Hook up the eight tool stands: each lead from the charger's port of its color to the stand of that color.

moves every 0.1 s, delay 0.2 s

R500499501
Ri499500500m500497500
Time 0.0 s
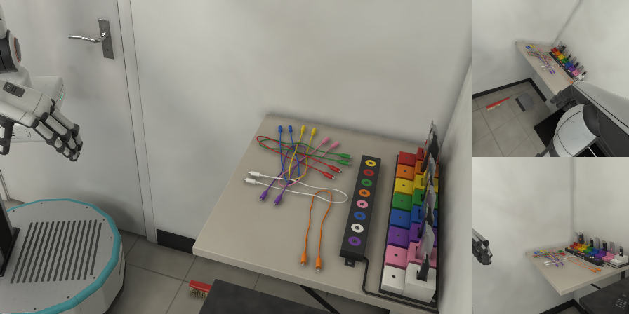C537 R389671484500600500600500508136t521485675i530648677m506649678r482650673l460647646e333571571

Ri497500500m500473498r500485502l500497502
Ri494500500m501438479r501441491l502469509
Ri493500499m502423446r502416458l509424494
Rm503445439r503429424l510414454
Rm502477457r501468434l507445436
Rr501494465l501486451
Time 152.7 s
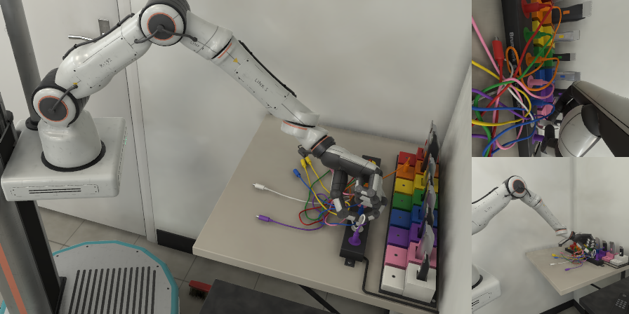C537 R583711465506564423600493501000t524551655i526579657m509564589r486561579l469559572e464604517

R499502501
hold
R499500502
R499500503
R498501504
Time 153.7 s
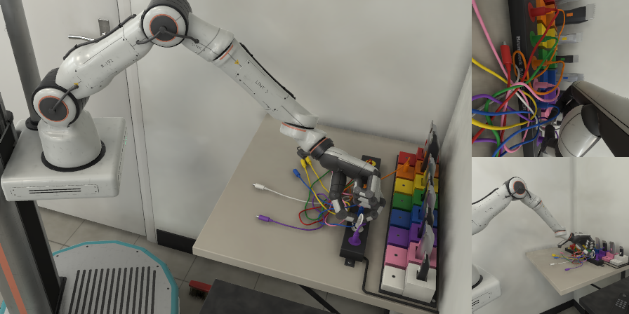C537 R582713467506564423600492502000t524552655i526579657m509564589r486561579l469559572e465605518

Rt503515493i503486492
Rt503516492i503485491
hold
R499500500t503519491i504482490m500500501
R499501500499500500500t505527485i506474483r499500500l501500501
Rt505529483i506473481l501500500
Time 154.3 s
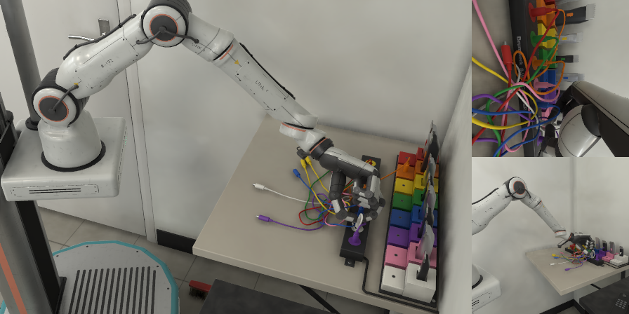C537 R582713467506564423600492501000t524552654i526579657m509564589r486561579l469559572e465605518

R499502500499500500500t505529483
R499502500i506473481
R498504501499500499500
R498506500500500497500
R498507500500500497500
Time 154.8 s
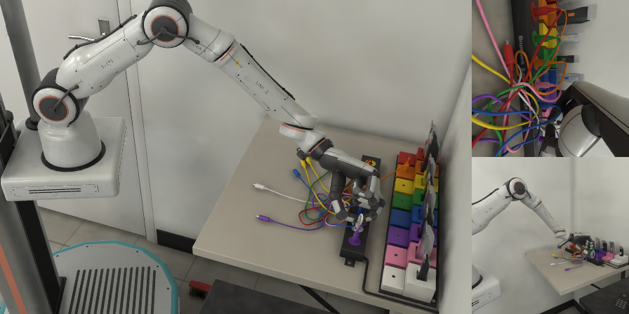C537 R582713467506563422600491501000t523553654i526579656m509564590r485561580l469559572e465605519

R497508500500500497500
R497508500
R497508499500500499500
R497508499501500499500
R497508499
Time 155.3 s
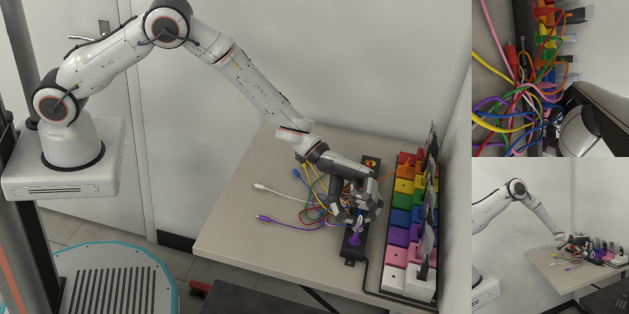C537 R582715467510563423599486501000t522553654i526579656m509564590r485561580l469559572e466606518

hold
hold
R498504499500501500500t507526485i505475484r500500501l500500501
R499500500t505513493i502488492m500499506r500498506l501499502
R499499500t503498499i499504499m500499508r501496512l501498506
Rt503492500i499510500m500499508r500498507l501498506
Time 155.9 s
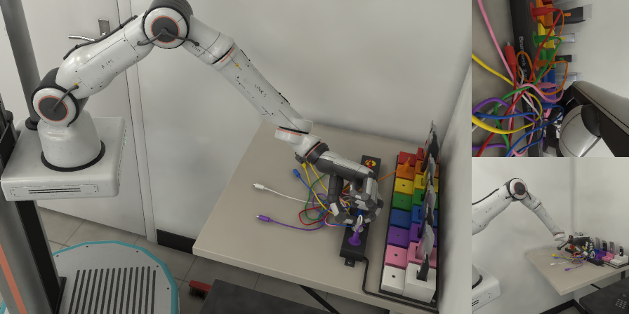C537 R582715467509564423599485500000t521553654i526579656m509564590r485561580l469559573e465606518

R499496503499499500500t503491501i499510501l500498505
R500491507t501492501i499509501m500500503r500500503l500499502
R500483513t500498501i499505501m500500503r500498504l500500502
R499478516501499500500i500500501m500500507r500499504l501500502
R499477515504497500500i500497500r500500502l501500502
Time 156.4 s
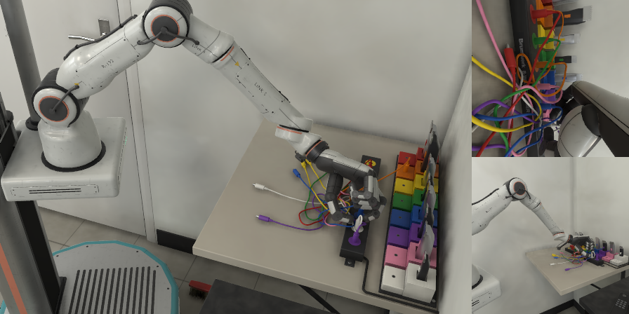C537 R582713469510563423599486501012t525544654i525591656m509562599r486558591l469556580e464604520

R499477512506494501500m500500503l501500502
R498481507509491502500l500500502
R497486503511489502500
R495490500512487503500l500499502
R493493499513486504500l501499501
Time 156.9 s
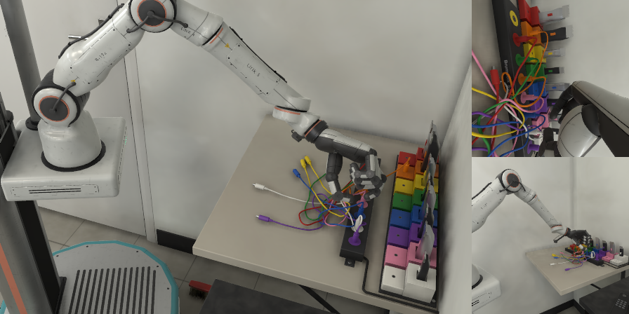C537 R582702476516570431599487510010t525544655i525589657m509562605r486557594l469556583e455594518

R491496499513486505500
R490497500512485506500
R488498500512485506500
R486499500511487507500
R483500499511488508500
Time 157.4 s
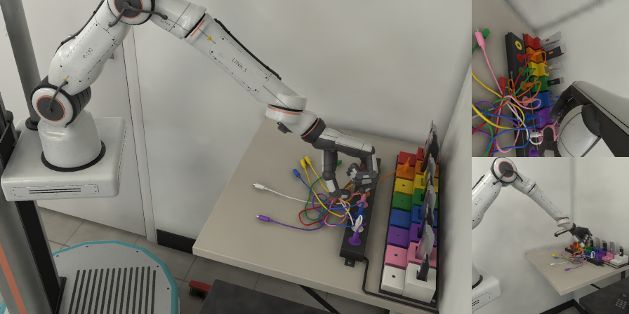C537 R579701478525585453594491534009t525545655i525589657m509562605r486557594l470555584e448589510

R481501499511487509500
R480502499511487509500
R479502500511487510500
R477503500511487511500
R475502500511488511500
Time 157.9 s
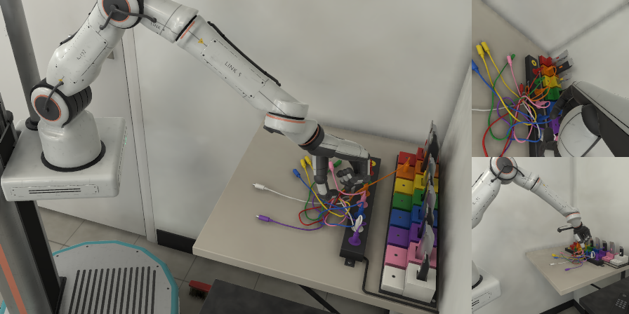C537 R568702480518596478583497556009t525545655i525589657m509562605r486557594l470555584e447590503

R473503500511488512500
R473503500511488513500
R472504500510488514500
R471504500510489514500
R470503500510489514500
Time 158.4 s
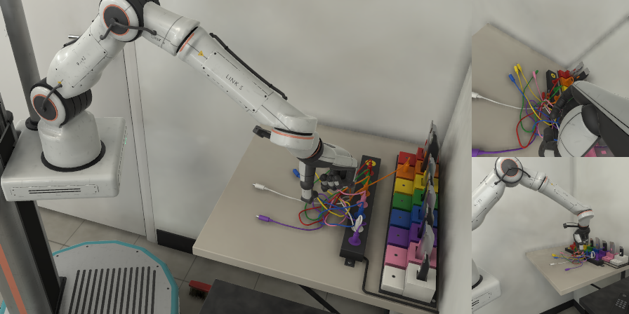C537 R555703481502600496569501572009t525545655i525589657m509562605r486557594l470555584e450595496

R470503500510488514500
R469504500510488514500
R470504500509489514500
R472504500508489513500
R475503500507490511500
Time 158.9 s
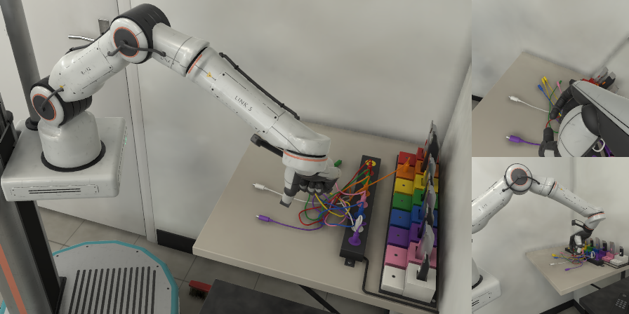C537 R538705482478597511552502586009t525545655i525589657m509562605r486557594l470555584e456604489

R481503499506492509500
R487502499504495506500
R493501499
R497500500500499502500
hold
